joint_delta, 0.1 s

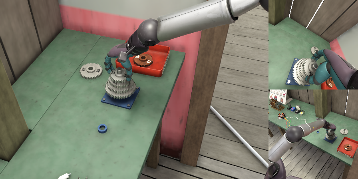R joints 13 50 36 78 -56 28 38, 709 118 110, 1 0 -100, 99 16 1, 63, tips 16 7 125, 24 85 125, 6 85 126, -10 43 56, -22 42 51. Torso joints 702. Camera 88 660 841, 51 -50 -70, -71 -70 -1

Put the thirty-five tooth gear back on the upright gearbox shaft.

R499500497502499498502506t500497500i500504500m500504500r500499500l501500500
